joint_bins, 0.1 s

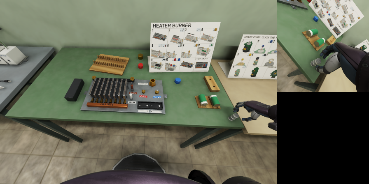R joints 110 104 -123 101 97 -43 -24, 368 -466 64, 0 -1 -100, 96 27 0, 33, tips 13 16 104, 20 62 106, 5 62 105, -9 34 56, -18 33 50. Torso joints 646. Base. Camera 123 1 538, 59 4 -80, 6 -100 0

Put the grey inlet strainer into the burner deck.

127 126 124 127 129 133 128 105 128 128 128 128 128 128 128 128 128 128 128 128 128 128 128 128 128 128 128
